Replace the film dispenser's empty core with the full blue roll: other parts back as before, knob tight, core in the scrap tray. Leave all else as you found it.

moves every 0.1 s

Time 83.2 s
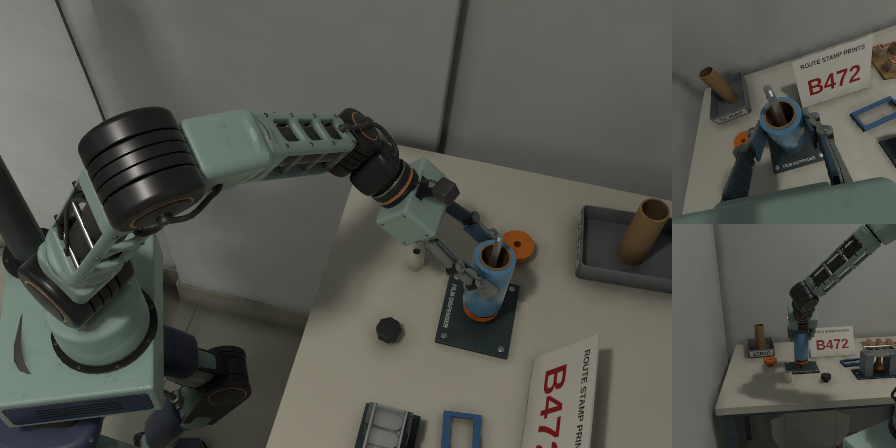C556 R551746399571565475467500406057e455647363

R500513500
R500507500
hold
hold
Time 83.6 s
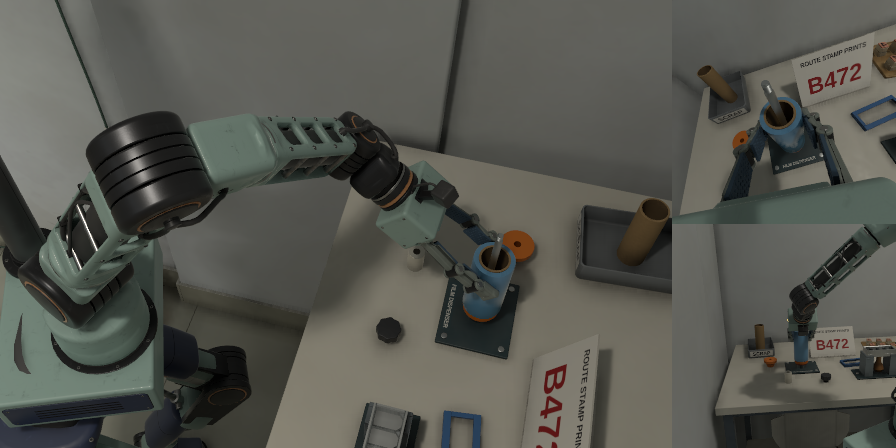C556 R551747399572565475467500406057e457647363

R500501500e495498502
R500495500e491495503
R500494500e493496502
hold
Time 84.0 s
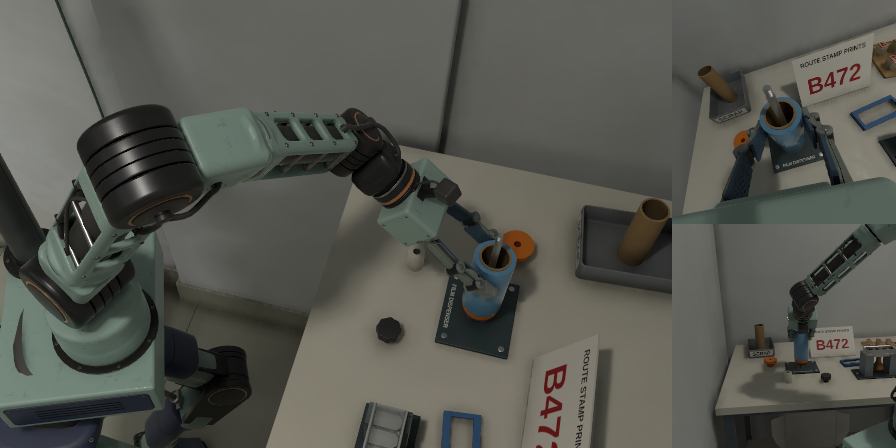C556 R551745399571566475467500406057e454646364

hold
hold
R500502500
R500505500
hold
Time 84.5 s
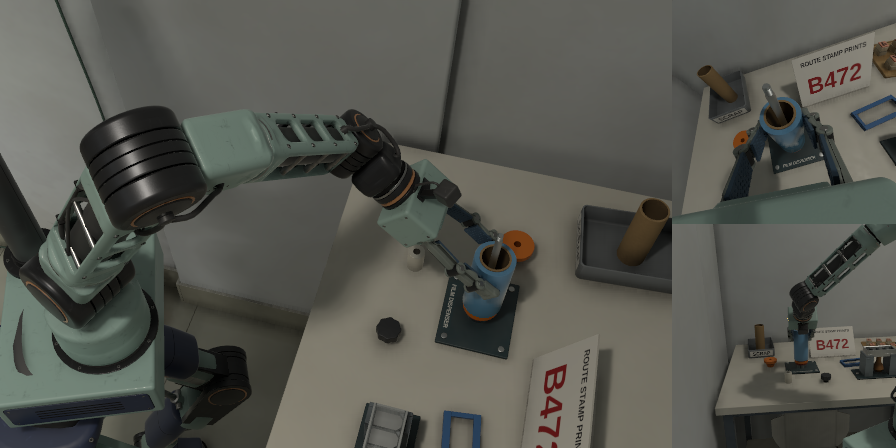C556 R552746399571566475467500406057e455647364

hold
hold
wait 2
R500500500500500500523
hold
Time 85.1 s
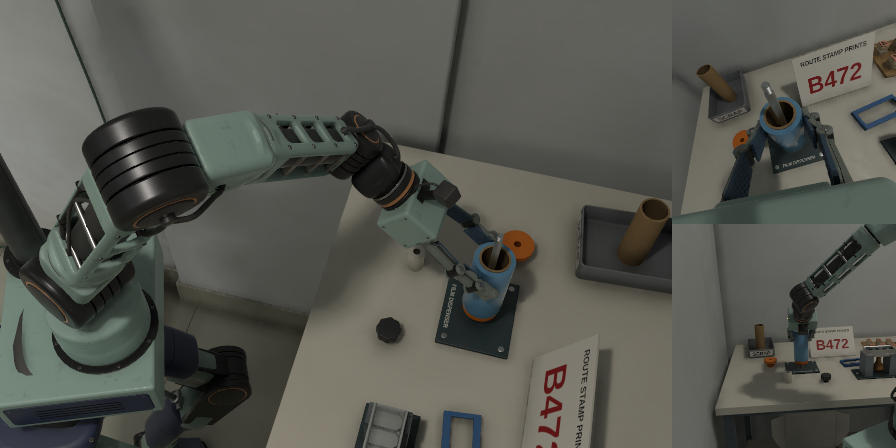C556 R552747399571566475467500406059e455647364

hold
hold
hold
hold
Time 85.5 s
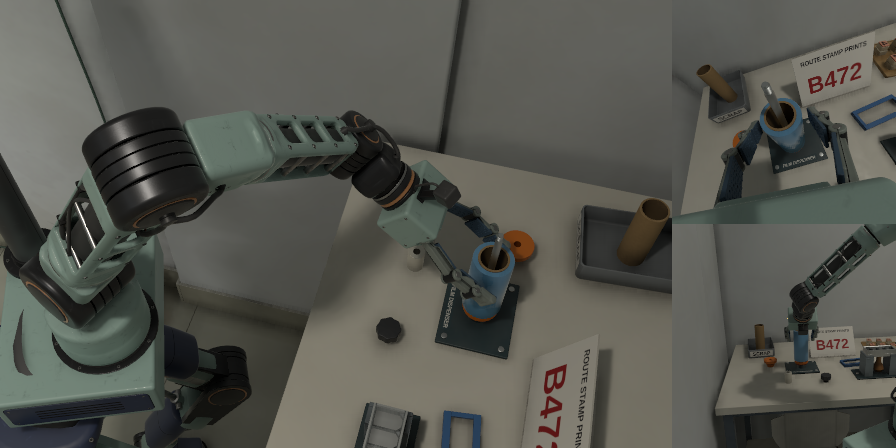C556 R552746399571566475467500406080e455647364

R494495502
R483486507
R478489518500498500500
R480504532500494499500
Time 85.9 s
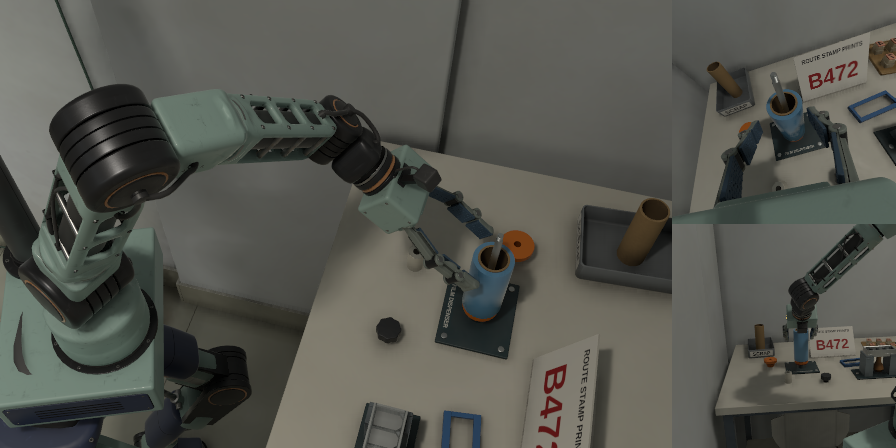C556 R544743404572566477470500405080e449643367

R492520539500492499500
R506528542500492500500e545521506
R520530540500494500500e554530507
R531528535500495499500e558541500
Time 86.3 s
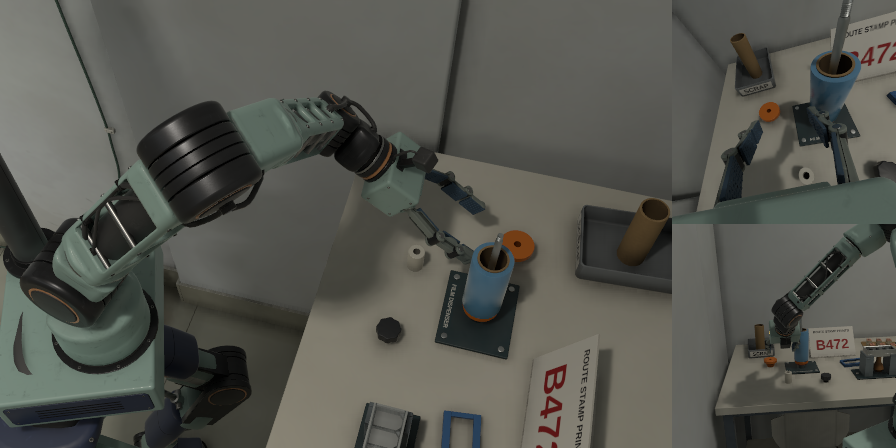C556 R549755422574565484479500402080e466652370

R533523524500496499500e549543494
R531519514e538539490
R521512506e522525493
R509505501
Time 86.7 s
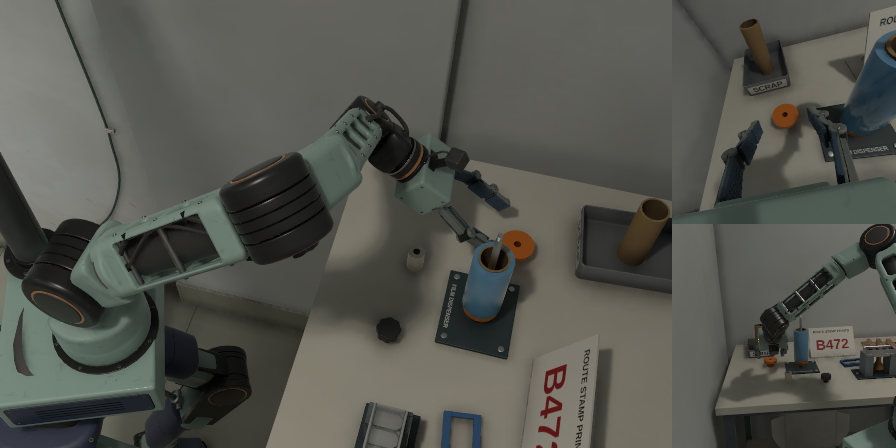C556 R559762427575565486482500402080e483668368

hold
R500499499500499500500
hold
hold
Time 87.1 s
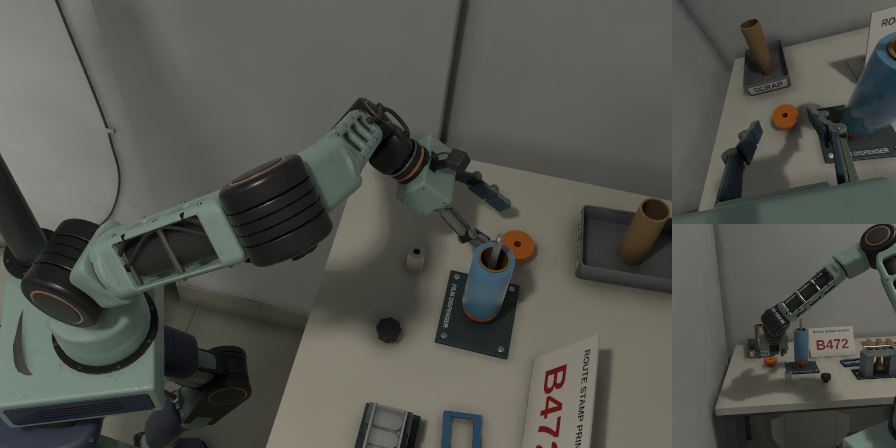C556 R560762427575565487483500402080e483668367

hold
R510508497
R520516495e515520493
R521518495e517527489
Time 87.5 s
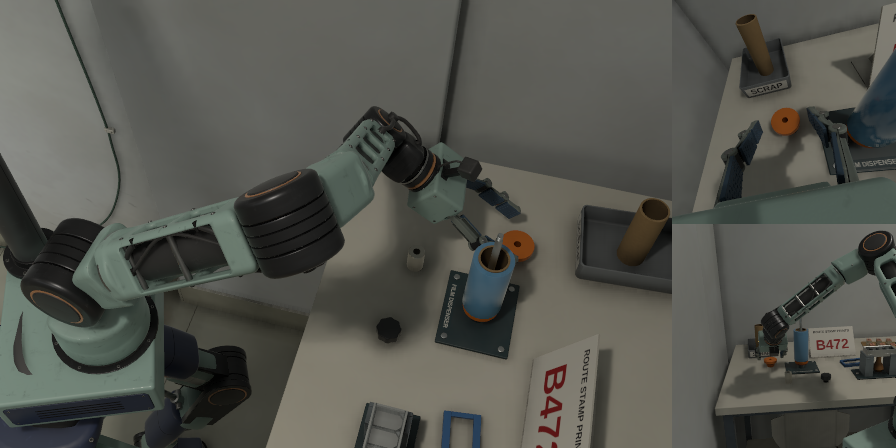C556 R565766426575565486483499402080e487672366

R516513496e512521491
R508507499
hold
hold
hold
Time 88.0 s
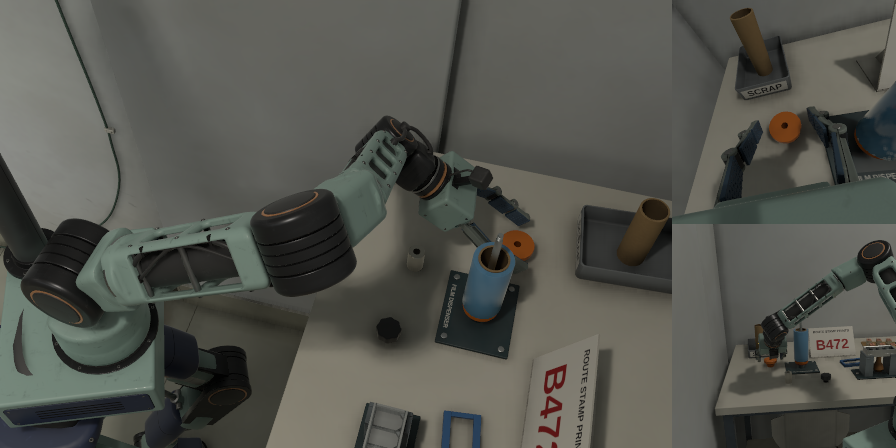C556 R568769425575565486483500402080e490678364

R500500500501500500460
R500500500501500500460
R500500500500500500460
R500500500500500500460
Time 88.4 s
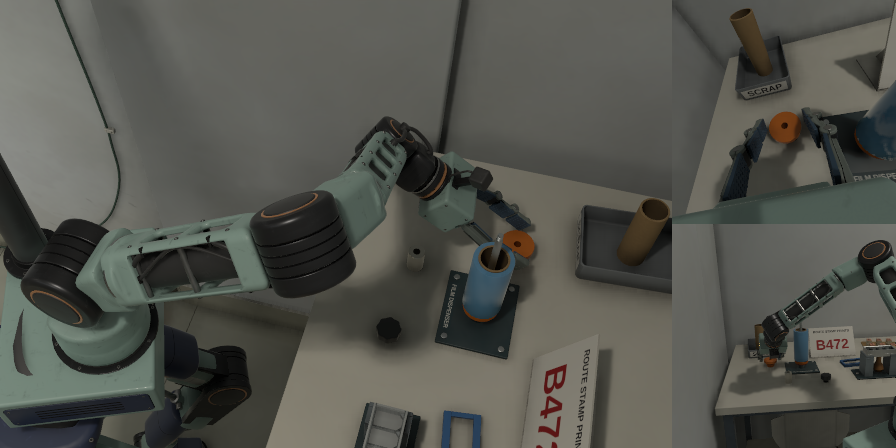C556 R568769425575565487483500402057e490678364

R500500500500500500460
R500500500500500500490
R500500500500500500490
R500500500500500500490
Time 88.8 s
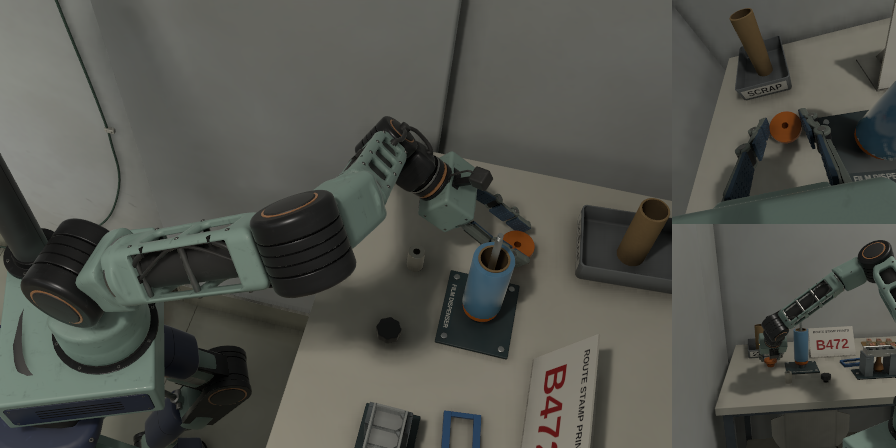C556 R568769425575565487483500402052e490678364

hold
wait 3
R500486499
R499471498
R497461495500501500500
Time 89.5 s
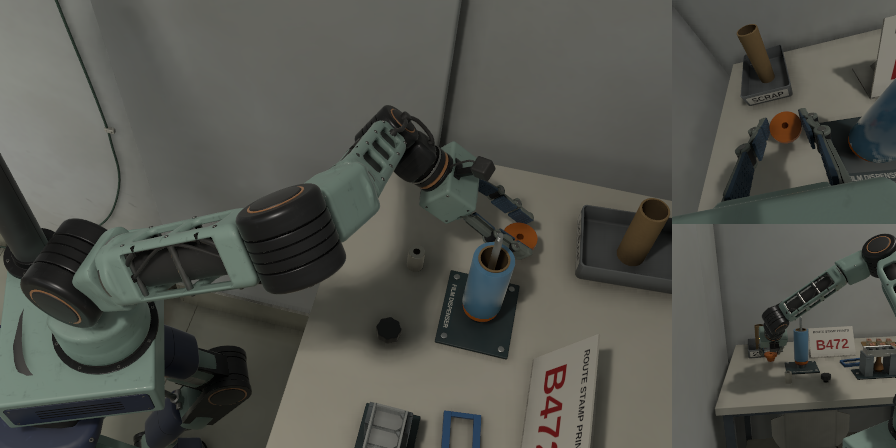C556 R568761425575565487483500402052e487674363

R495457493
R494453490500502500500
R493451488500503500500
R492450487
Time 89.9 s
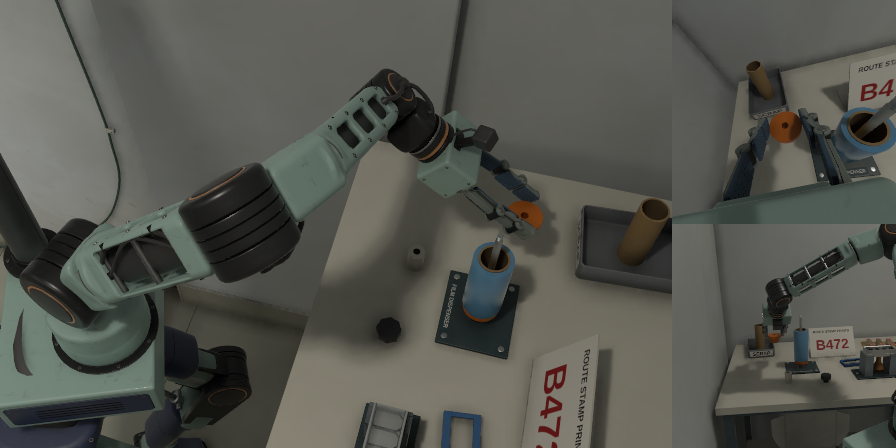C556 R565740420575565485480501402052e475662360

R492452487499502500500
R492452486499503500500
R491453485500504500500
R488456481500504500500e470484492
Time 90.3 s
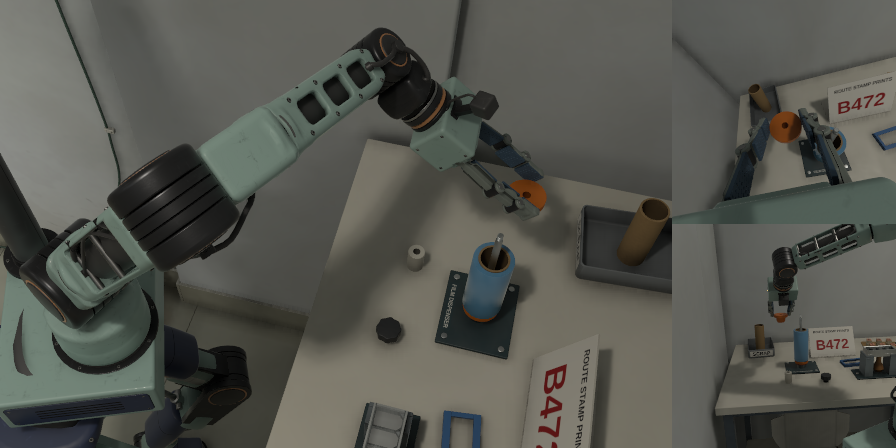C556 R562722415574565482476500403052e462652357

R485459476500504500500e469486489
R481467468500505500500e466488487
R479479466499506499500e469491486
R483497474499505499500e480496490
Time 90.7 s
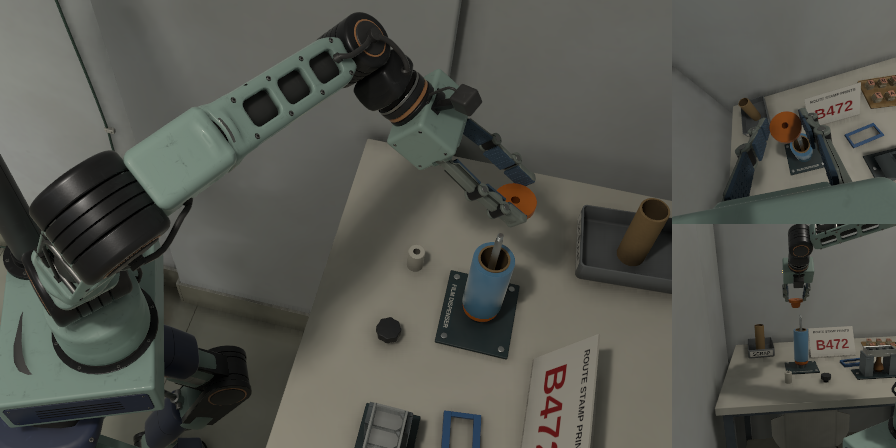C556 R553707401573564477469500405052e447647351

R490511485500504500500
R497512493
hold
hold
hold
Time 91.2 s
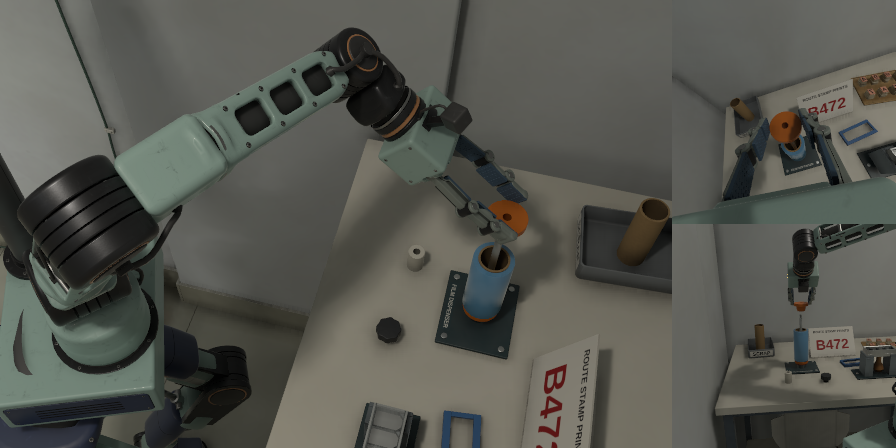C556 R551710398572565475467500406052e445647350

hold
hold
R500504502
R500508503
R500510502
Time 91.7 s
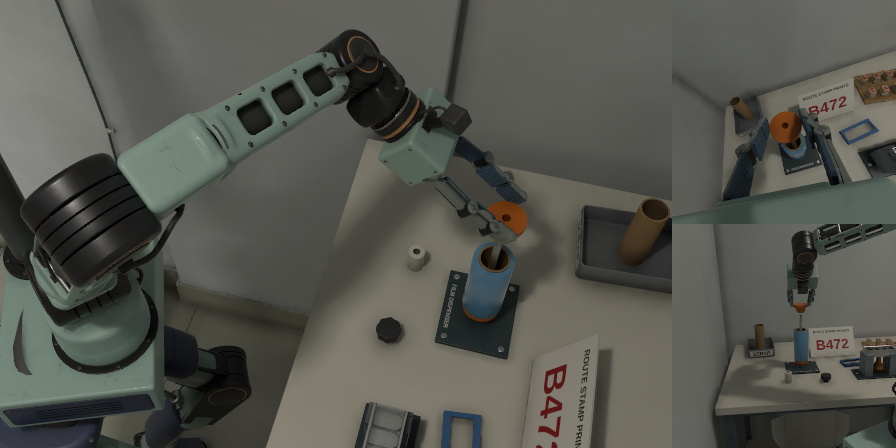C556 R551712399572565475467500406052e446647350

R499510500
R499511499
R500510500
R500506501
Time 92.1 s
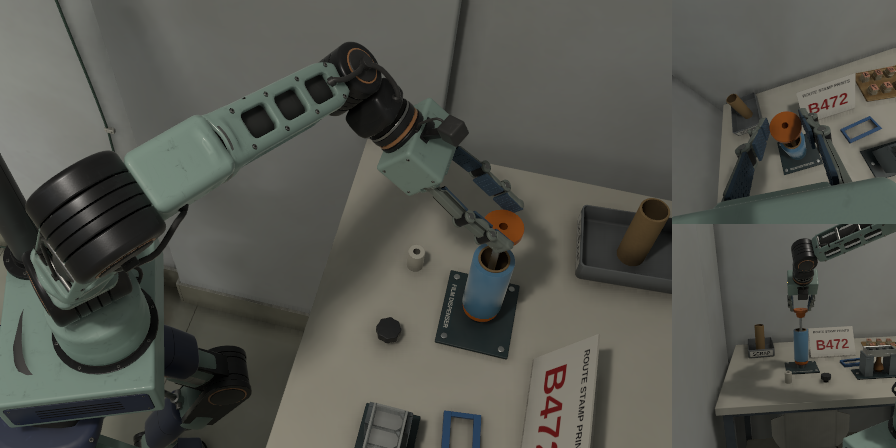C556 R551717399572564475467500406052e447647351

hold
hold
hold
hold
R500513500e506503500
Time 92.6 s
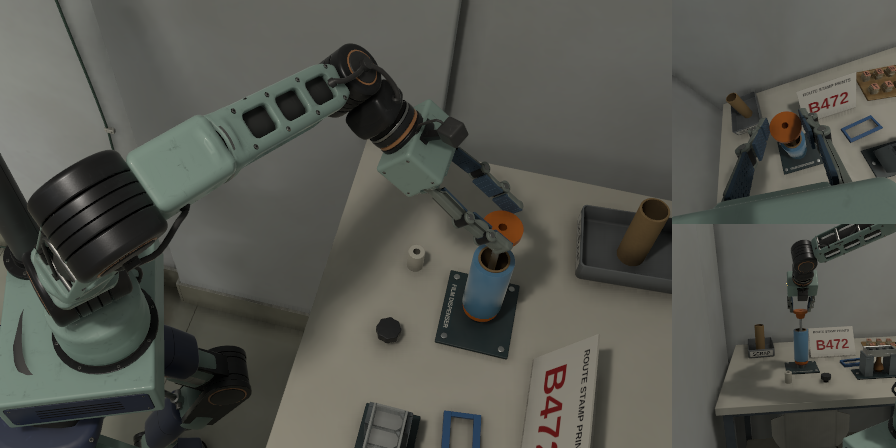C556 R551717399572565475467500406052e447647351

R500526500e511504501
R501528500e512504502
R500523500e510504501
R499518500e509504500
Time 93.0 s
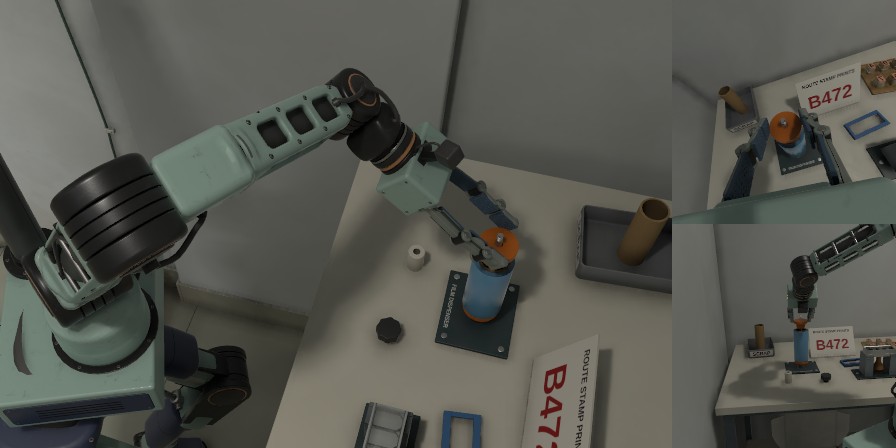C556 R551728399572564475467500406052e451649352

R499516500e508504500
R500514500
R500517500
R500513500
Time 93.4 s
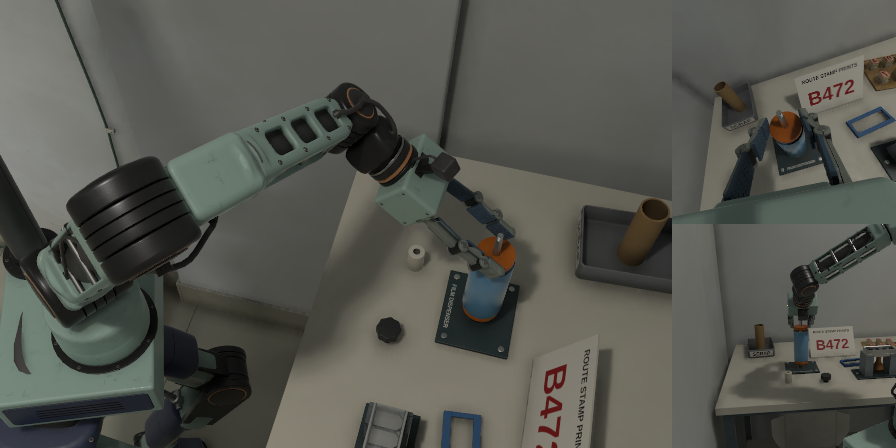C556 R551734399573564475467500406052e455650352

hold
hold
R500500500
R500495501
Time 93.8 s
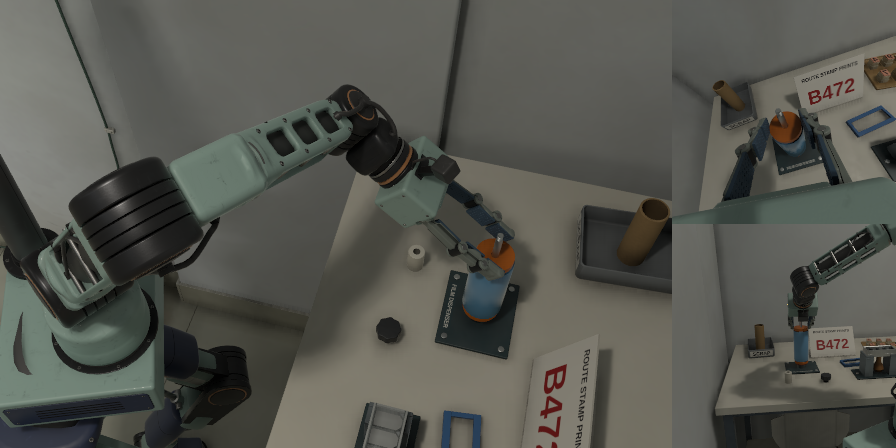C556 R551734399573564475467500406052e454650352

R500494501
hold
hold
hold
R500502500
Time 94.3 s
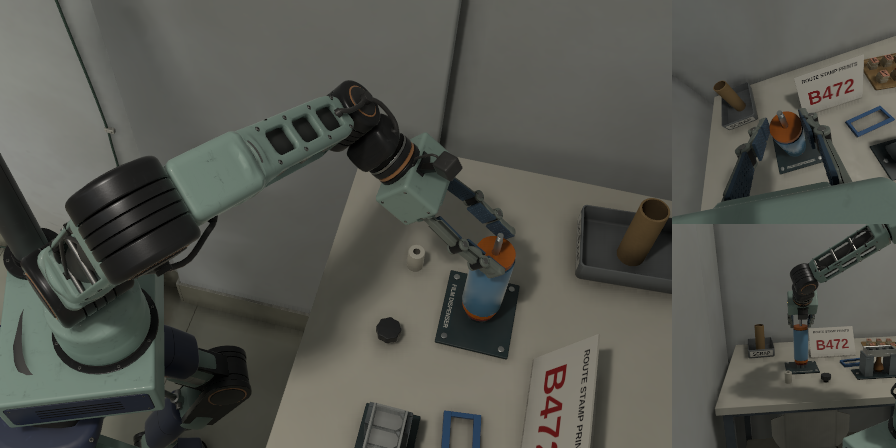C556 R551733399572565475467500406052e454650352

R500504500
R500504500
hold
hold
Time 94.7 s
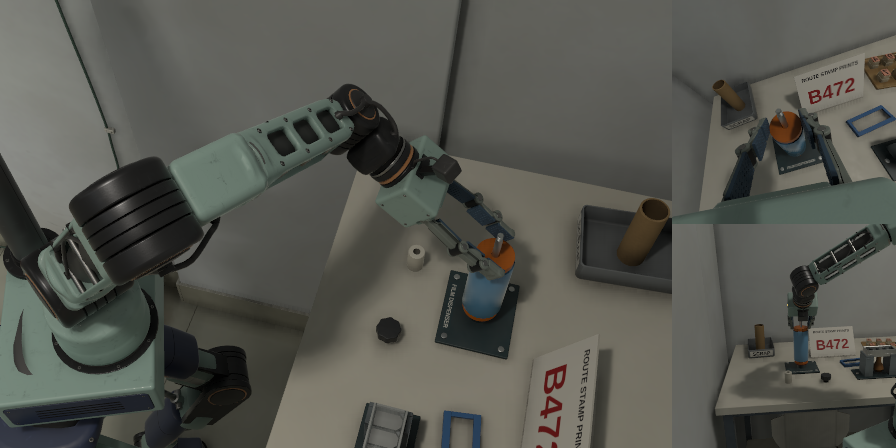C556 R551734399572564475467500406052e454650352

R499500500500500501510
R499500500500500500504
R493495502500500500500
R482486507
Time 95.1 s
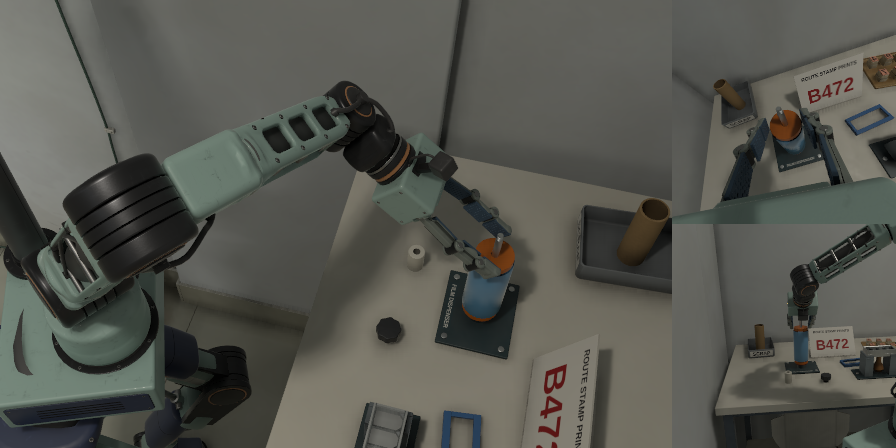C556 R549732399572565475467500406057e453649352

R471484515
R462493525500499501500e484490510
R460508530500499502500e494493514
R461521531500499502500e502494521
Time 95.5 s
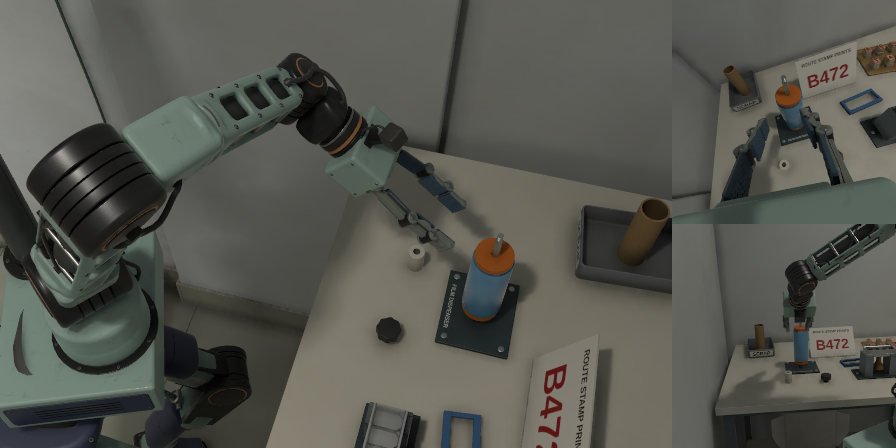C556 R533732410572566476468500405057e446645357

R465532531500499502500e509495528
R470538527501499502500e516499530
R474543523501499502500e526505528
R476548520501499502500e539513526
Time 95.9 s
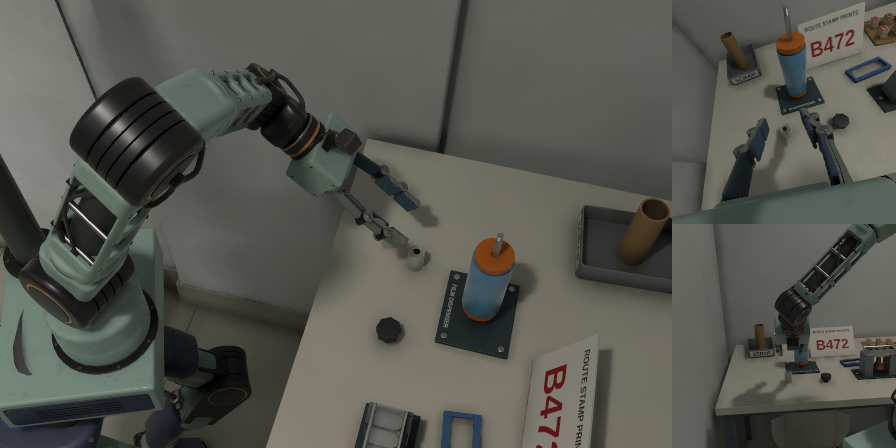C556 R520749421571567477469500405057e453645370

R485544515501499502500
R495536508500499502500
R501524503
hold
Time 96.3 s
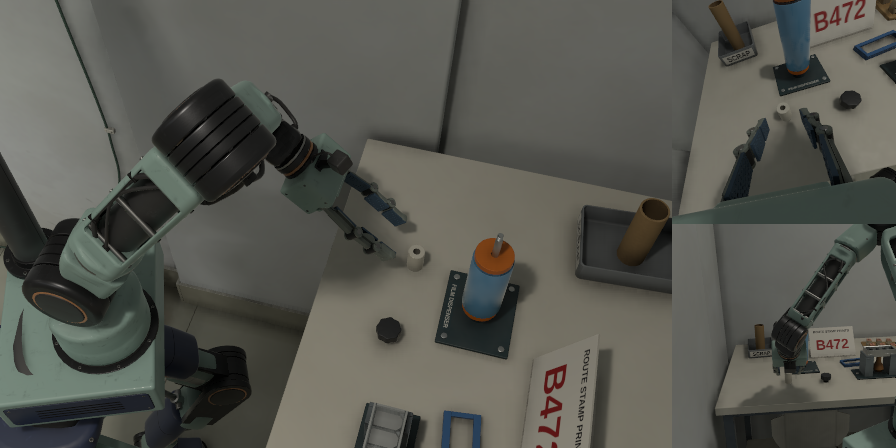C556 R518763424570568478470500405057e469653377

hold
R500499500
hold
hold
hold
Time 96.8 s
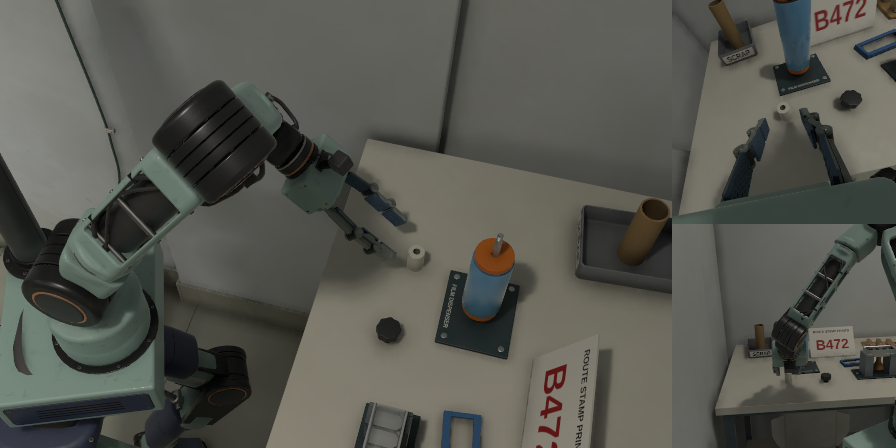C556 R518762424570568478470500405057e469653377

R507508498
R515515495
R519519493e524522489
R519519493e526525486
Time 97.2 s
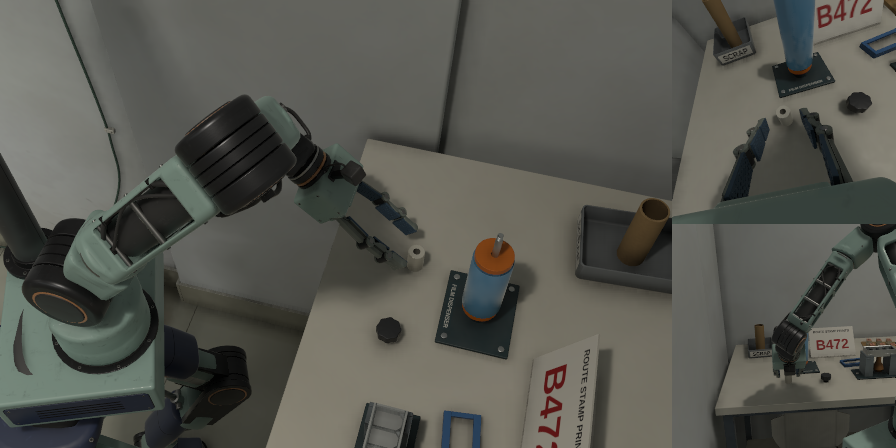C556 R523768423570568478470500405057e476658375

R516516494e519520490
R511512496e514516491
R505507498e509511493
R502502500
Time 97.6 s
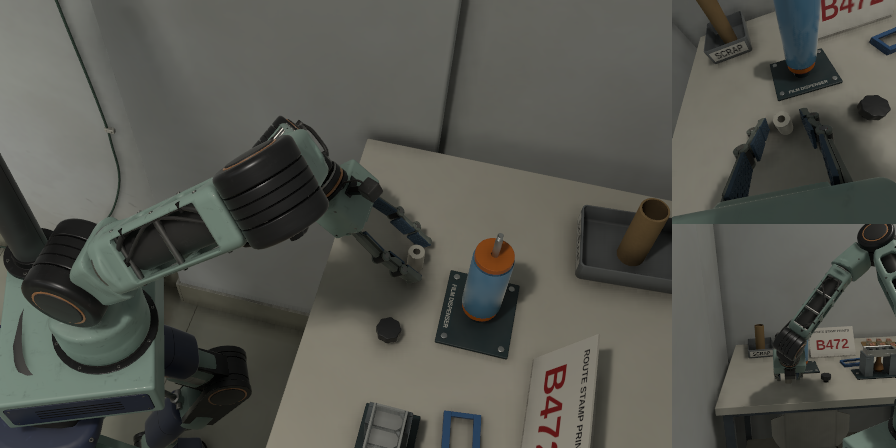C556 R528773421570568478470500405057e482666371

hold
hold
R500500500500500500460
R500500500500500500460
